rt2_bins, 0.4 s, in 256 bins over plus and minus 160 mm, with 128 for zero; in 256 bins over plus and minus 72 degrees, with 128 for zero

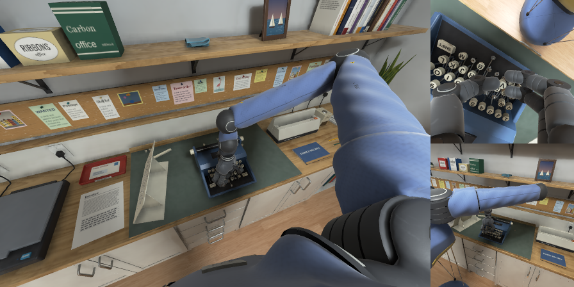R 515 -227 107, -1 0 -100, -48 88 1, 7, tips 0 -15 158, 15 13 159, -15 15 160. Base. Head -20 45. Camera 133 -35 801, 66 -24 -71, -34 -94 0

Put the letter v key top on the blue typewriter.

0 130 108 106 128 129 108 249 128 128 128 128 128 128 128 128 128 128 128 128 128 128
